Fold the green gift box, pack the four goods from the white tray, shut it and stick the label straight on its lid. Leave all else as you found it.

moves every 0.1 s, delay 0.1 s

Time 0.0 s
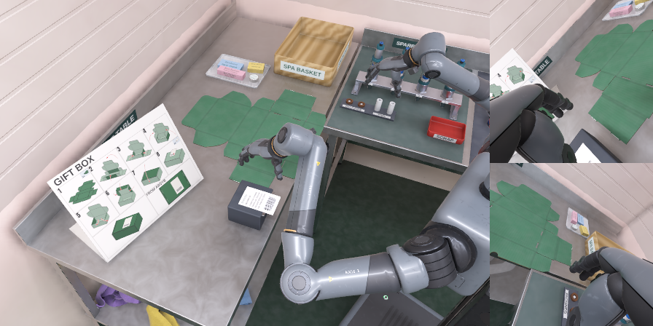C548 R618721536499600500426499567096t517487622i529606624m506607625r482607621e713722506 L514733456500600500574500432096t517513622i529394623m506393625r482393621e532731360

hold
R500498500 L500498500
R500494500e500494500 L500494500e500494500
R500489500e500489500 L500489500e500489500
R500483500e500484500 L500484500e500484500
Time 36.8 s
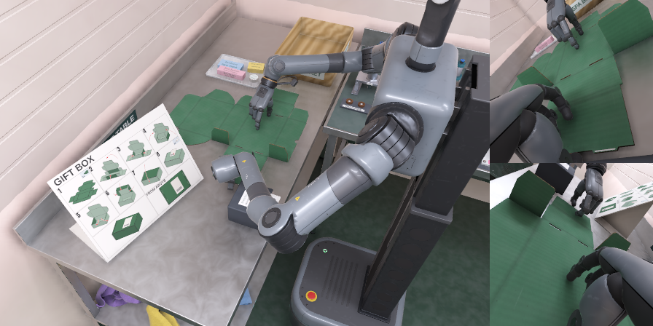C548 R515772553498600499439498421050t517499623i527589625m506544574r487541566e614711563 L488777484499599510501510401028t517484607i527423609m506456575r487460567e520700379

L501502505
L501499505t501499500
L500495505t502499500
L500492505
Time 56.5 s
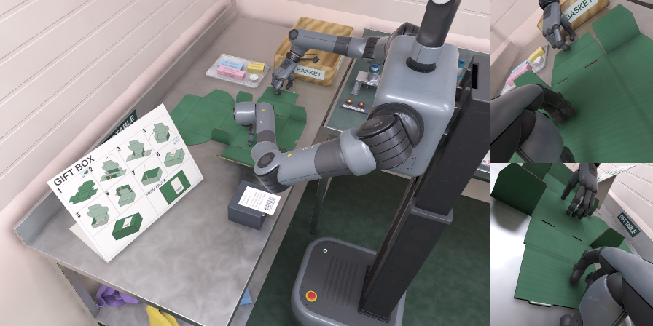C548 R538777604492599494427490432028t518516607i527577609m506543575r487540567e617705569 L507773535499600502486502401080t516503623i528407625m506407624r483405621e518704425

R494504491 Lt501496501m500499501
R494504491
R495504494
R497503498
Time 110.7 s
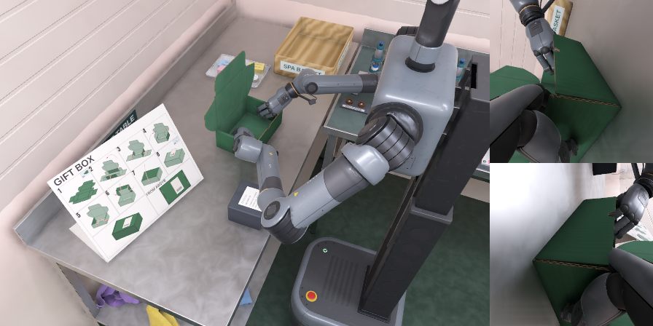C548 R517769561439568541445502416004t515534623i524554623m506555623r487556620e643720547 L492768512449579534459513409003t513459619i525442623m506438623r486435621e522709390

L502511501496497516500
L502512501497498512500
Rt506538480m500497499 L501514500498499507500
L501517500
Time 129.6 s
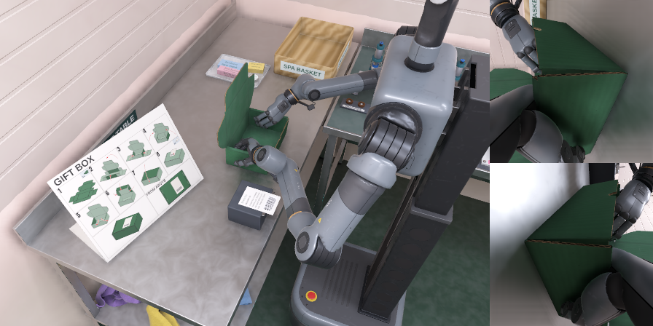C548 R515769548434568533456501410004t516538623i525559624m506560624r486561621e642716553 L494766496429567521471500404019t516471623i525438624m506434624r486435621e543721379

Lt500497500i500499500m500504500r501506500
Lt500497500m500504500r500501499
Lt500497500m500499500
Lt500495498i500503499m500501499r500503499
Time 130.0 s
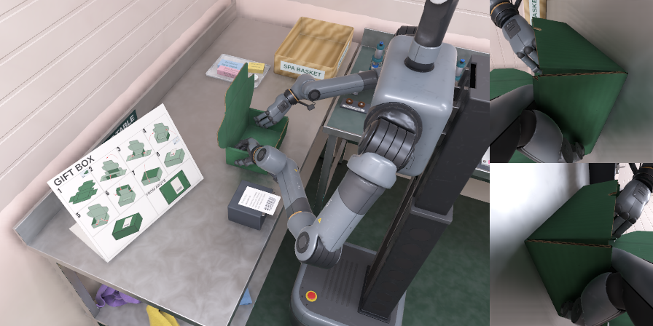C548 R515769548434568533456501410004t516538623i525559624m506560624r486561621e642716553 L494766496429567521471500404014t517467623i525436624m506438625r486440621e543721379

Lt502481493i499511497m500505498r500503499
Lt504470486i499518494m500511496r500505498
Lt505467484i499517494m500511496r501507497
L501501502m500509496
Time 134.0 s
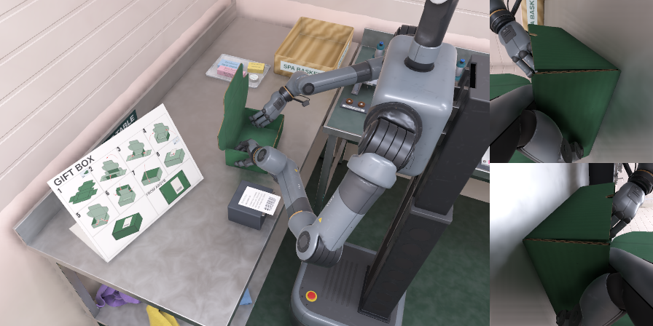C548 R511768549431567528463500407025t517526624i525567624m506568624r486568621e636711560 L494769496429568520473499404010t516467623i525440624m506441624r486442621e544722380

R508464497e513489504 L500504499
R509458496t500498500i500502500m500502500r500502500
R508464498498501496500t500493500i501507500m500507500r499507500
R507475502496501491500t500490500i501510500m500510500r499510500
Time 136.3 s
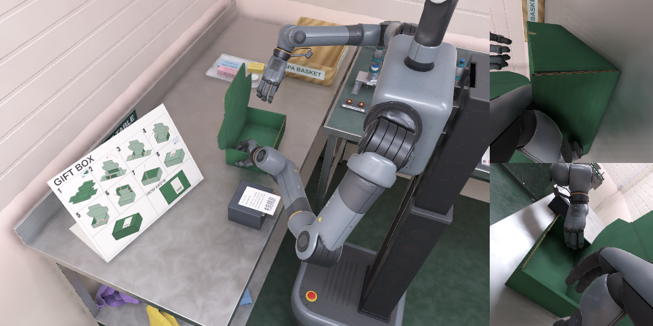C548 R524741554485599508455500411050t517514624i527580625m506580625r484580621e627693575 L494769496429568521472500404009t516466623i525440624m506441624r486442621e543721379

hold
hold
L500507499t502492498i500502500
L500511499t503481493i499508497m500504498r500502499
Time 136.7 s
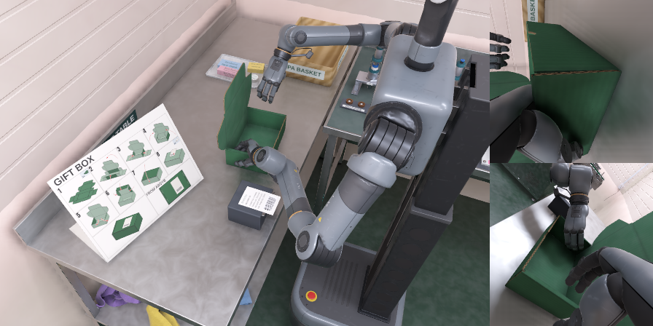C548 R524741554485599508455500411050t517514624i527580625m506580625r484580621e627693575 L494769496429568521472500404009t516466623i525440624m506441624r486442621e543721379

L500514499t505469486i499515494m500508496r500504499
L500517498t506465483i499516494m500509496r500505498
L499517498t507466483i499514494
L499517498i499514494
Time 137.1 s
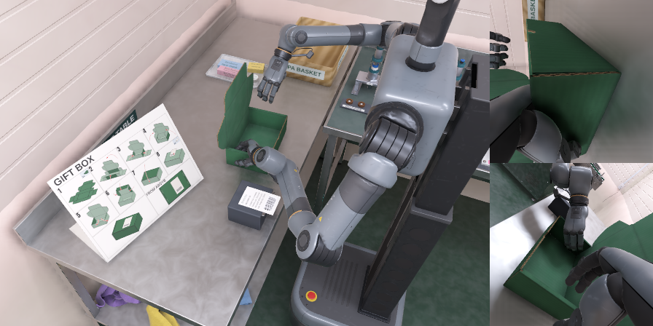C548 R524741553484598508455500410050t517514624i527580625m506580625r484580621e627693575 L495769497430569521472500404004t514464622i524444622m506443623r486443620e543722380

hold
hold
hold
L499519497t507472487i499510496m500506498r500503499
L498522497t506479492i500506498m500503499r500502499
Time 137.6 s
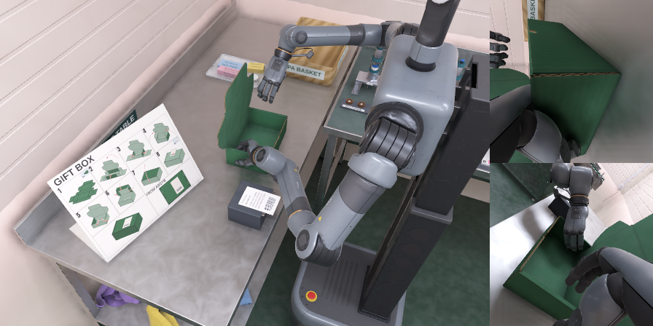C548 R524741553484598508455500410050t517514624i527580625m506580625r484580621e627693575 L495769497430569520472500404003t513464622i524445622m506443623r486443620e543721380

L498522497t505486495i500502499m500501499r500501500
L498522497t505489497i500499500m500500499
Lt505492498m500499500r500501500
Lt505493499i500498501
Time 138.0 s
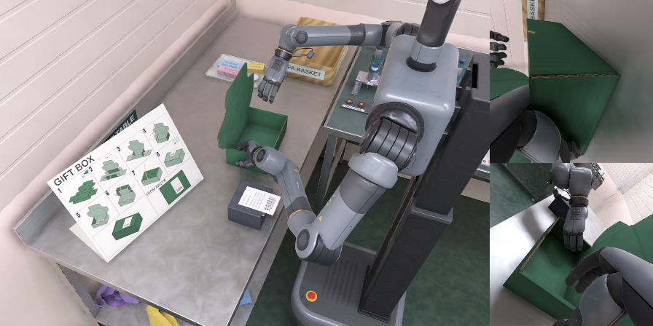C548 R525741553484598508455500410050t517514624i527580625m506580625r484580621e627693575 L495770497431570520472500404005t512465622i524444623m506443623r486442621e542721381

Lt505494499i500498501m500499501
Lt504495499i500497501
Lt503495499
L496517496t503495499
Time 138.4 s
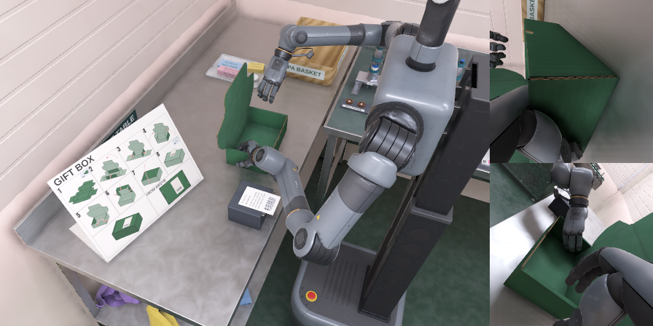C548 R525741553484598508455500411050t517514624i527580625m506580625r484580621e627693575 L496771497433571520472500404009t514467623i525441624m506442624r487443621e541721381

R498502502500501500500t500499500i500501500m500501500r500501500 L496516496t503494499
R506506511499505500500 L496508496t503490497i500502499m500501499
R514510521499510501500 L496500496t503488497i500504499
R518511525498514501500 L496499498t502493498i500501500m500499500r500498500
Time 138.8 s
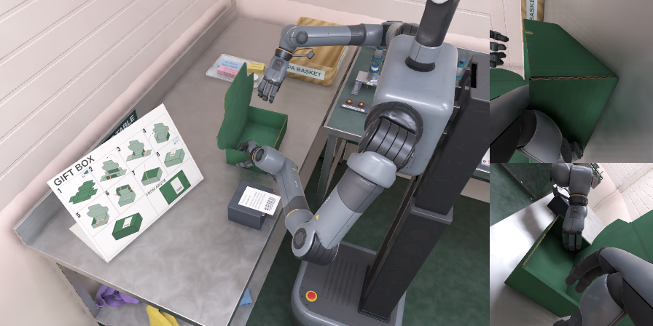C548 R526742555484598508452499412051t517513624i527580624m506581625r484581621e630693575 L495771497433572519471499404008t515466623i525441624m506442624r487443621e541720380

R517508525498517501500 L498497500t501501500i500498501m500497501r500496500
R512503521498519502500 L503487499t500511501i501490501m500490501r499493500
R506500518498519502500 L507475497t500513501i501489501m500489501
R504499516498518501500 L512464493501499501500t500512500m500492500r499491500
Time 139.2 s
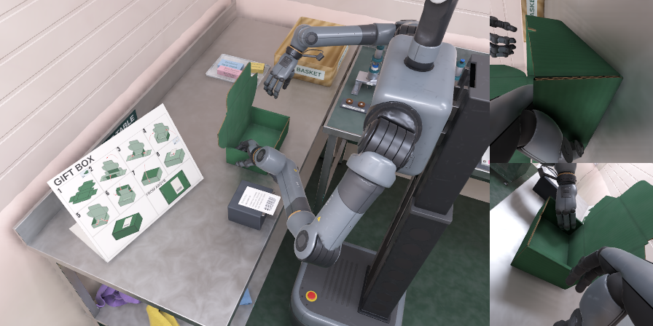C548 R532745566484598508433495426051t517513624i527580624m506581625r484581621e641691572 L495768496430569520471499404012t517467623i525438624m506438624r486438621e543721379

R504499516498518501500 L514460489500498497500t500505500
R505499516498518502500 L509466482499497494500i500499500
R506500516498518502500 L503474474498496491500r500499500
R506500517498519501500 L498474466497495487500
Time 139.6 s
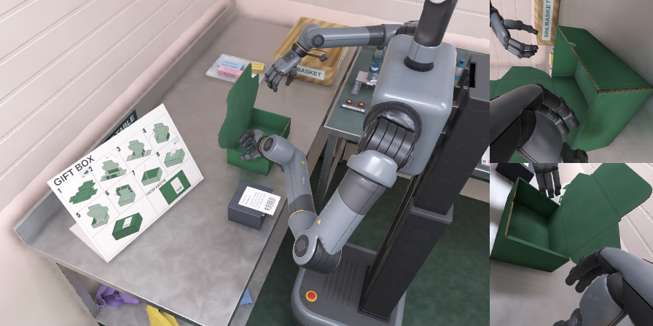C548 R534744573484598509415491448051t517513624i527580624m506581625r484581621e648691570 L500752491432571519474501403031t517477624i526430625m506430624r485430621e541716372

R505499516498519501500 L495471460496495484500
R504499516498518502500e510511489 L491471458496494484500
R504499516498518502500 L486473458497493485500
R505500516498518501500 L479475459498493486500
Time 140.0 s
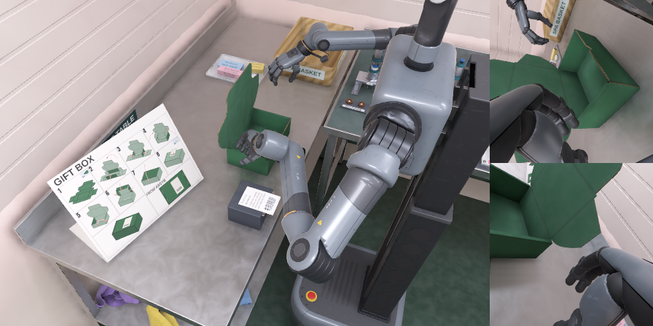C548 R536744580485598509404488473051t517513624i527580624m506581625r484581621e653693566 L498741474447584510481501402031t517477624i526430625m506430624r485430621e535699359

R505499516498518501500 L474476459498492488500
R505499516498519502500 L471478460499492489500
R504499516498519502500 L470479461499493489500
R504499516498518501500 L473481466499493490500
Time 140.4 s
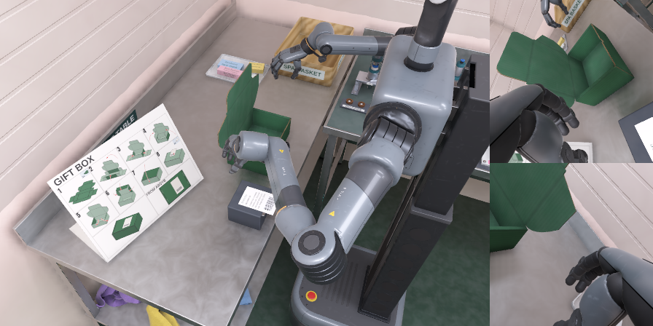C548 R538743588485598510401485502051t517513624i527580624m506581625r484581621e655699561 L489731456463593503492501400031t517477624i526430625m506430624r485430621e535676348

R504499517498518501500 L479485473499494492500
R504500517498518502500 L489492485
R505500516498518502500 L496498495
R505499515498518501500
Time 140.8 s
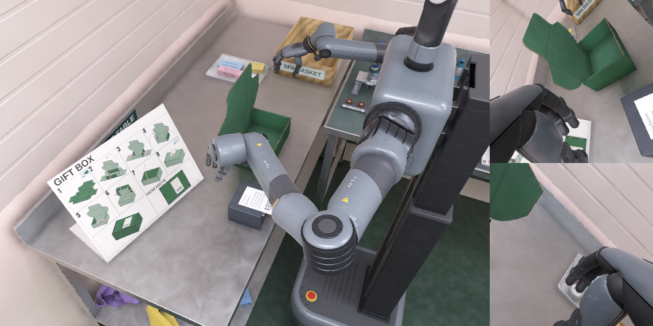C548 R540743595485598510406483529051t517513624i527580624m506581625r484581621e655706555 L480725445474596500499500400031t517477624i526430625m506430624r485430621e536662345

R504499516498518501500
R504499516498519501500 L500500500
R504499516498519501500
R505499517498518501500
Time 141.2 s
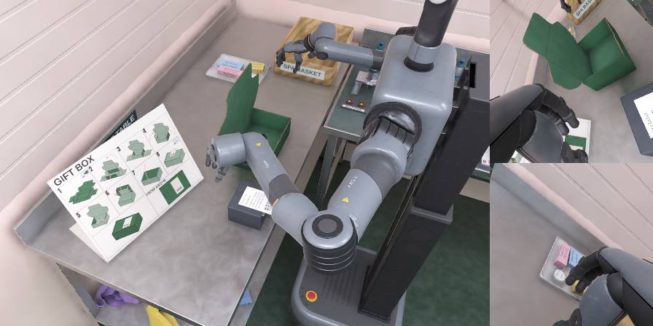C548 R542742602486598510418483555051t517513624i527580624m506581625r484581621e652712551 L480725445474596500500500400031t517477624i526430625m506430624r485430621e536662345

R504498517498518502500
R504498519498518501500
R505498521498518501500
R505498524498518501500
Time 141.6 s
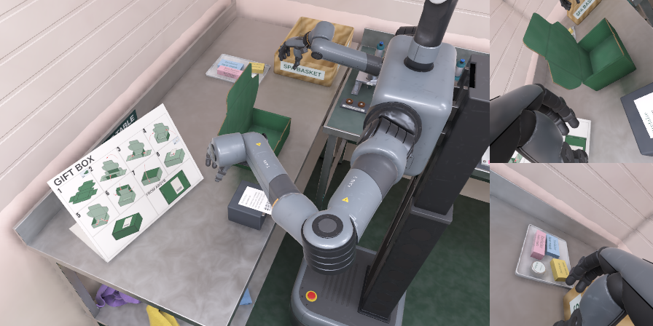C548 R544741610487599510437484576051t517513624i527580624m506581625r484581621e646717549 L480725444474596500500500400031t517477624i526430625m506430624r485430621e536662345

R505499526498518501500
R505498529498519501500
R505498530498519502500
R505497531498518502500
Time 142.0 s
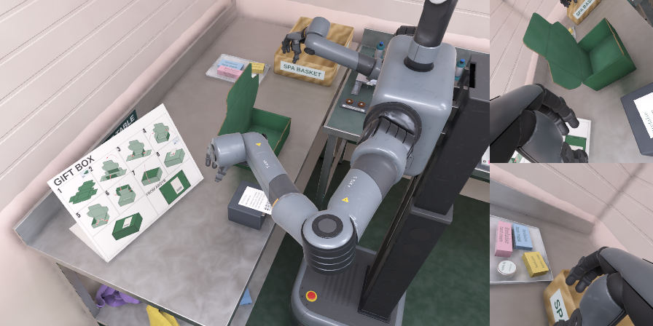C548 R547741621487599510460486591051t517513624i527580624m506581625r484581621e638720550 L480725445474596500500500400031t517477624i526430625m506430624r485430621e536662345

R505497531498518501500
R505497532498518501500
R505497531498518501500
R506497531499519501500
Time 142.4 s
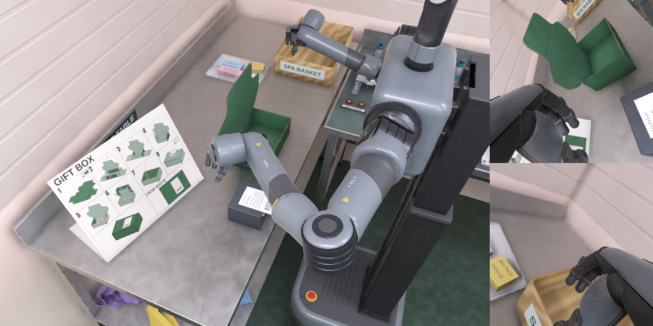C548 R549740635488599509487489599051t517513624i527580624m506581625r484581621e628720553 L480725445474596500500500400031t517477624i526430625m506430624r485430621e536662345

R506497531499519501500
R505497531498518501500
R505497530498518501500
R505498526499516501500
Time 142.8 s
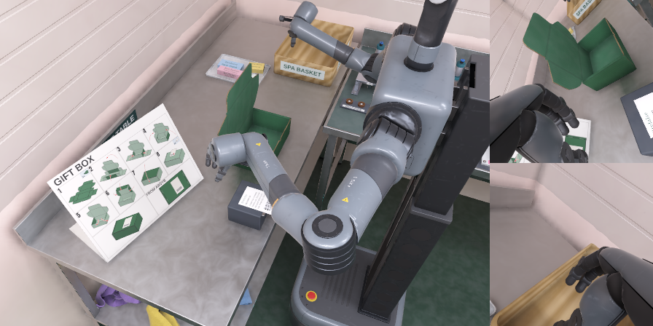C548 R551739649488599509515492599052t517513624i527580624m506581625r484581621e616716559 L480725445474596500500500400031t517477624i526430625m506430624r485430621e536662345

R504498521499512501500
R502498512499507501500
hold
hold
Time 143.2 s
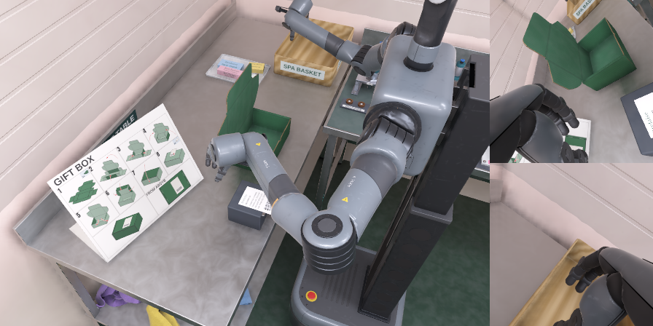C548 R553738658488599509533495594052t517513624i527580624m506581625r484581621e608712563 L480725445474596500500500400031t517477624i526430625m506430624r485430621e536662345

hold
B500500502
B500500510
B500500526
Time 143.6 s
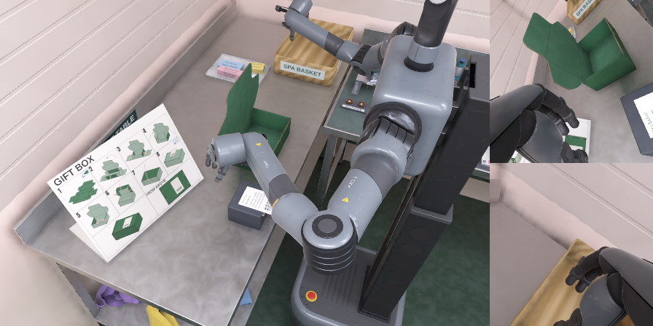C548 R553738658488599509533495594052t517513624i527580624m506581625r484581621e608712563 L480725444474596500500500400031t517477624i526430625m506430624r485430621e536662345

R499499499 L500500499 B500500545
R497499498 L500500497 B500500559
B500500565
R499499498 L500501498 B500500564
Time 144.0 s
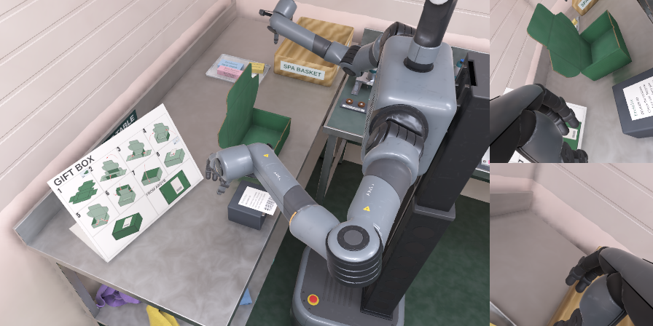C548 R529738650487599508522495597052t517513624i527580624m506581625r484581621e595712561 L482725429474596497511499401031t517477624i526430625m506430624r485430621e549662337

B500500557
L501499501500499500500 B500500545
R502501502 B500500528
L500500502500500500500 B500500510
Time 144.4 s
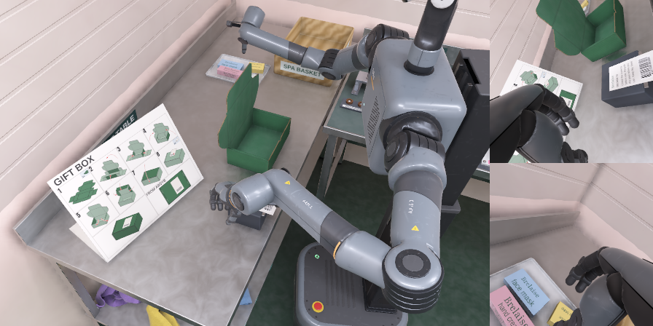C548 R496738631486599506505495600052t517513624i527580624m506581625r484581621e576712556 L488725406475597492529500404031t517477624i526430625m506430624r485430621e570661328

R502500502
hold
R501500501
hold
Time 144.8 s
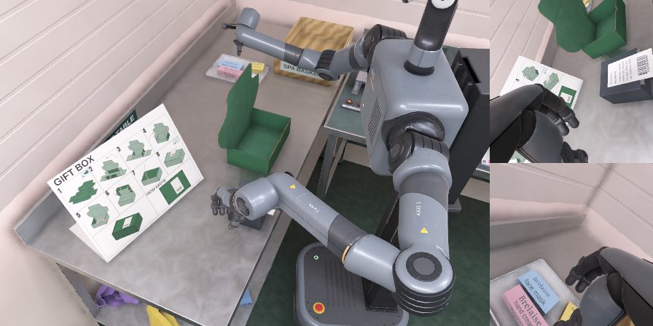C548 R493738630486599505503495600052t517513624i527580624m506581625r484581621e575712556 L488725404475597492530500405031t517477624i526430625m506430624r485430621e572662327

hold
hold
hold
R500502500500501500500t500501500m500499500r500499500
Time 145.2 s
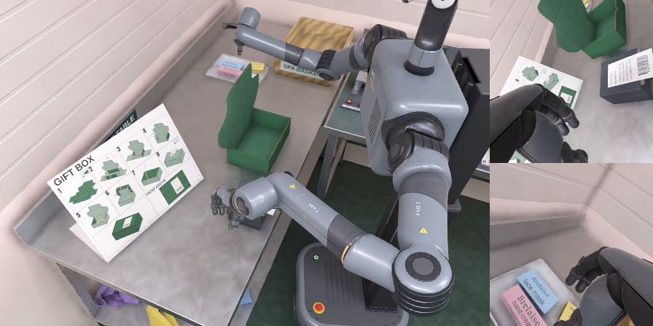C548 R494738630486599505504495600052t517513624i527580624m506581625r484581621e575712556 L488725404475597492530500405031t517477624i526430625m506430624r485430621e572662327

R500509499499504500500t500502500i500499500r500497500
R499517498498508501500t500508499i500496500m500497499
R498526497497512501500t500502500i500499500m500499500
R498531497497514501500t500507500i500496500m500497500
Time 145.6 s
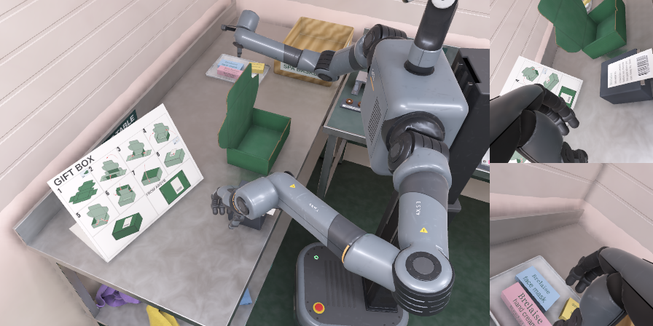C548 R493742629486599504510497599048t517515624i527579625m506580625r485579621e573712555 L488725404475597492530500405031t517477624i526430625m506430624r485430621e572662327

R498534497497515502500t500498500i500499500m500499500
R498533497497515502500t500498500i500499500
R499530497498511501500i500501500
R501526499499506500500 L500500500
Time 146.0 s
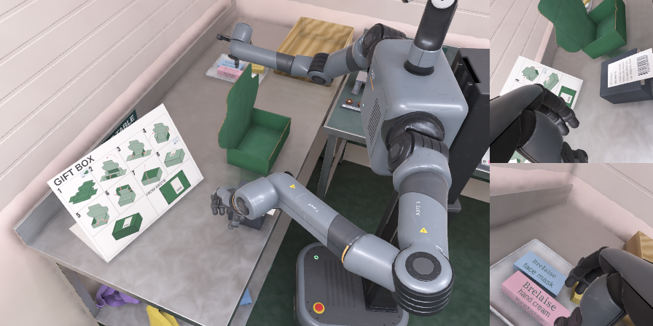C548 R492756628484599502531503595044t517517623i526577625m506578625r485578621e566712551 L488725404475597492530500405031t517477624i526430625m506430624r485430621e572662327

R501523500500503500500
R501521500
R500518500
R500514500
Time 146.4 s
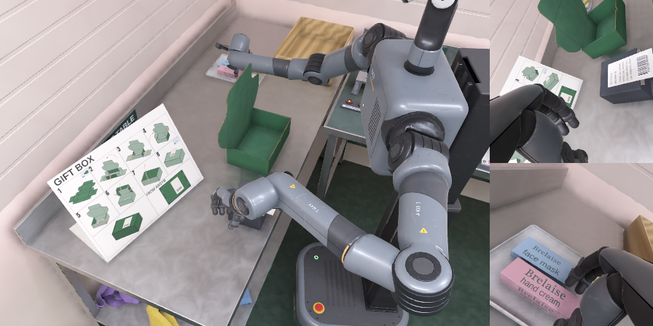C548 R492766628484599503537503593046t517516623i526578625m506578624r485578621e563711549 L488725404475597492530500405031t517477624i526430625m506430624r485430621e572662327

R501507500
R501502500
hold
Rt500503500i500498500m500497500r500497500
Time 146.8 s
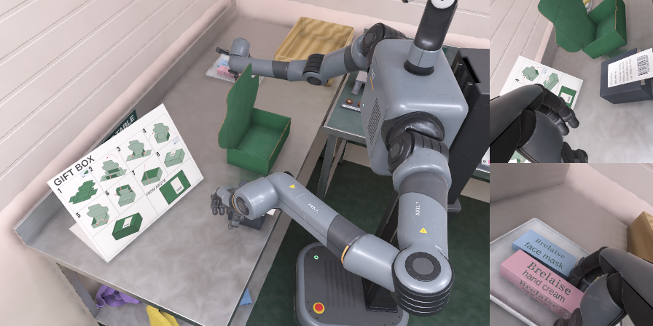C548 R492770628484599503537503593046t517516623i526578625m506578624r485578621e562711548 L488725404475597492530500405031t517477624i526430625m506430624r485430621e572662327

Rt500508500i499492500m500492500r501492500
Rt500512500i499488500m500488500r501488500
Rt500511500i499488500m500488500r501488500
R499499499t500501500i500500499m500501500r500496500
